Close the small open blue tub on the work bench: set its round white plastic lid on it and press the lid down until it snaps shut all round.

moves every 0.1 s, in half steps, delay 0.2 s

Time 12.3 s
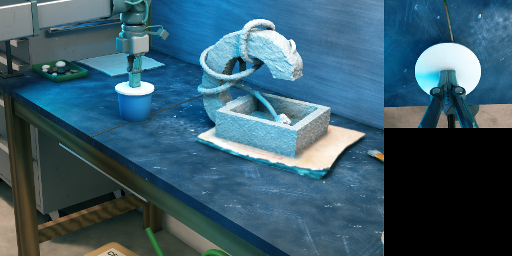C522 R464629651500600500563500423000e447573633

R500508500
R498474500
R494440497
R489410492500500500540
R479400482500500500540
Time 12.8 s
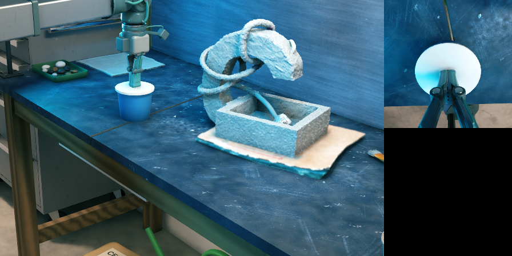C522 R464626651500600500563500423000e447570633

R472412476500500500540
R465426471500500500540
R461438468500500500540
R466456473500500500540
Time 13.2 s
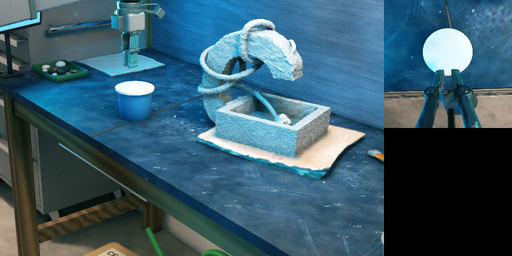C522 R459611647500600500563500423024e443556629

R475472479500500500540
R484486487500500500540
R493494495500500500530
hold
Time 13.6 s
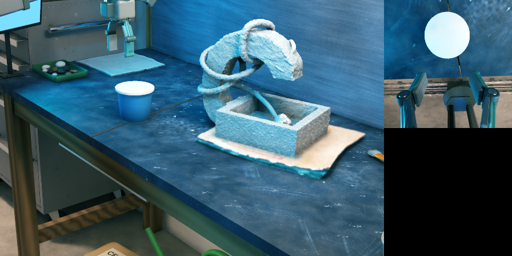C522 R455605643500600500563500423080e438551625

hold
hold
hold
hold
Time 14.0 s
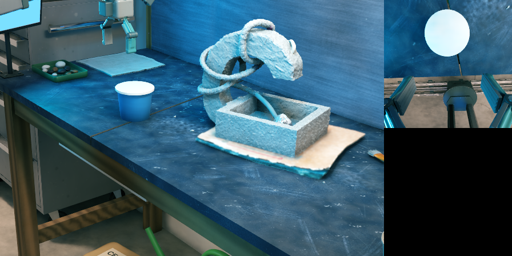C522 R454604643500600500563500423096e438551625

hold
hold
hold
hold
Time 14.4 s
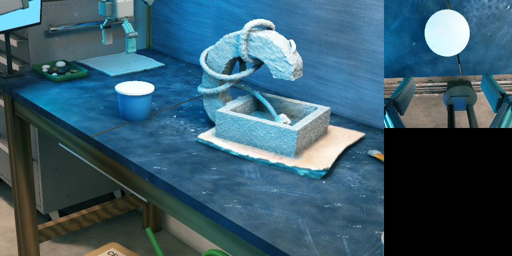C522 R454604643500600500563500423096e438551625

hold
hold
hold
hold
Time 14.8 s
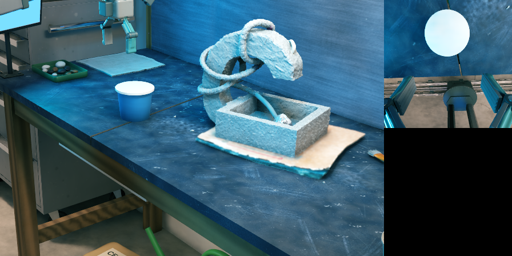C522 R454604643500600500563500423096e438551625

done
